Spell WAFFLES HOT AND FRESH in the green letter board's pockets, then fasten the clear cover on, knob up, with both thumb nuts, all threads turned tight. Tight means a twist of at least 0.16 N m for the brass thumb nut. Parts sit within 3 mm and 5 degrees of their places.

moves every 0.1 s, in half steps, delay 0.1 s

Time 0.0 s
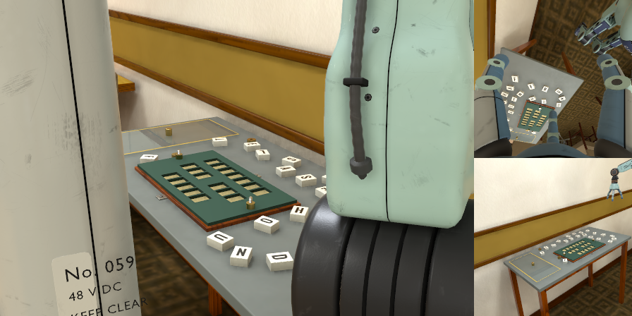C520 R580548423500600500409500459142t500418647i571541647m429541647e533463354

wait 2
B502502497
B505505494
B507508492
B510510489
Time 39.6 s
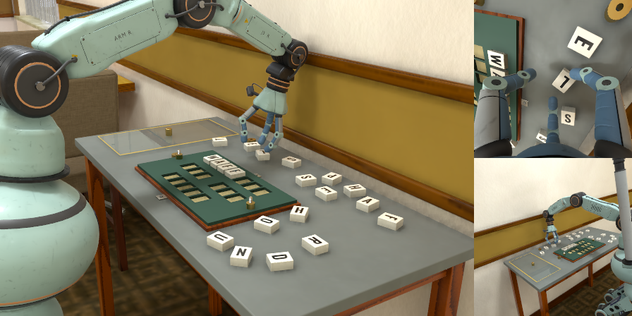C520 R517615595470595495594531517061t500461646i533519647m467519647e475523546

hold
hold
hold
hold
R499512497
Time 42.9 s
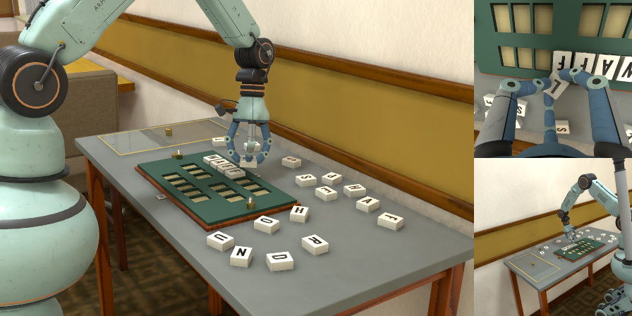C520 R508612552497597478480521596026t500488640i525505644m474505645e461488531

R490510459502450504500
R494512475501468503500m542488473
R498512487500482500500
R499508494500492500500
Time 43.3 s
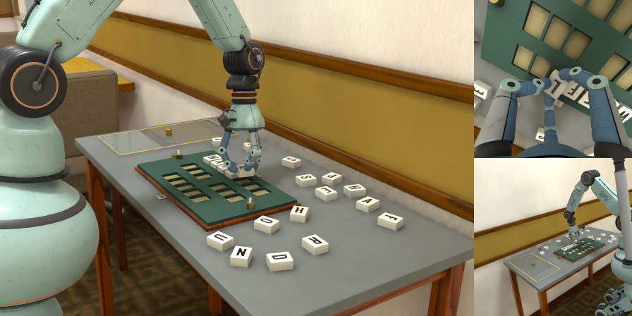C520 R507615545503598479449519584026t500488640i525505644m475505645e460486529

hold
hold
hold
hold
R499504502498502499500
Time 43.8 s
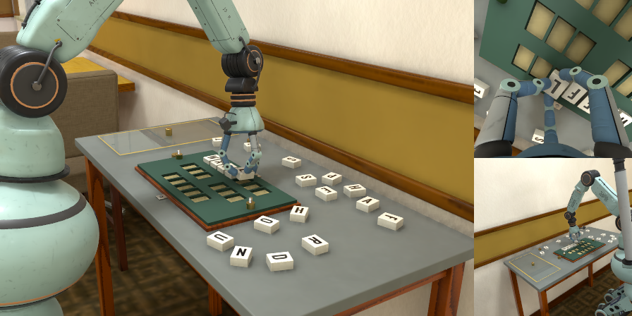C520 R507615544503598479448519583026t500488640i525505644m475505645e461486529

R497506501498504496500
R499508502498502496500
R499508502
R503506499
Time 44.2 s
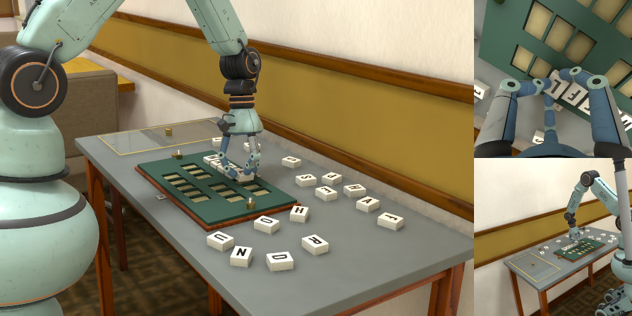C520 R507617545505597478449522584026t500488640i525505644m475505645e461487530

R506504499t500511494i469487482m532487481
R503506499497500493500t500504498i488496496m513496496
R497508501494500487500t500499500i500501500m499501500
R494508501492500483500t500497500i502502500m498502500
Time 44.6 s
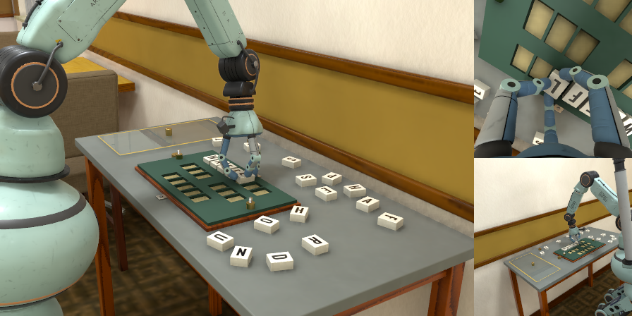C520 R507618545509597476451526583028t500488640i526505645m474506645e460488531

R494508501493500481500t500495501i503502500m496502500
R496502502t500486504i504507501m495507501
R497494501t500485505i505508501m493509502
R500484500t500487505i506510502m494510502
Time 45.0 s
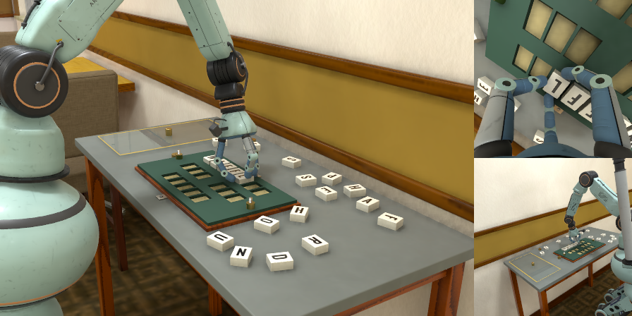C520 R506618545517595473453532582043t500475643i530510645m469511645e458487532

R500480500t500492503i503511502m496510502
R500486500i498505501m502505501
Rt500497501i497501500m504501500
Rt500498500m504498499
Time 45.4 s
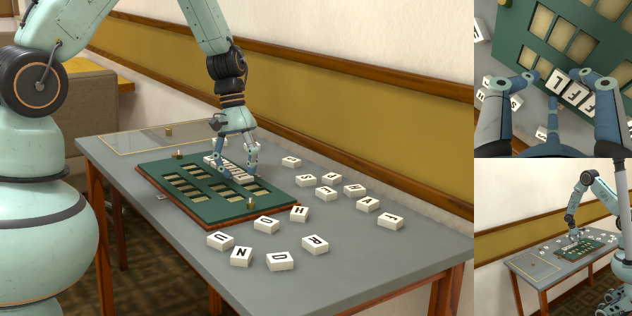C520 R506615545517595473453532582055t500467647i531519647m468519647e457485531

Ri499498500
R500498500500502500500t500495500i503501500m498501500
R507488497500510500500
R519480493500522500500
